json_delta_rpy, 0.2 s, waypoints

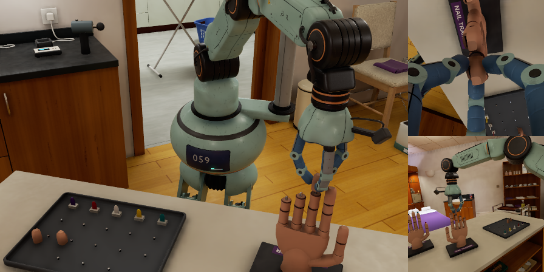R 529 317 254, 0 2 -100, 67 -75 -2, 15, tips 0 -16 146, 13 8 146, -13 8 146. Base. Camera 1192 267 684, -85 -21 -48, -25 97 1

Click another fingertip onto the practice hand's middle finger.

{"arm": {"position": {"x": 0.1, "y": -0.2, "z": -1.0}, "grip": 0.00, "thumb": {"thumb_x": 0.0, "thumb_y": 21.1, "thumb_z": -11.5}, "index": {"index_x": -23.2, "index_y": -16.6, "index_z": -17.8}, "middle": {"middle_x": 22.8, "middle_y": -14.3, "middle_z": -16.3}}, "base": {"forward": 0.0, "left": -0.2, "turn_left": 0.0}}
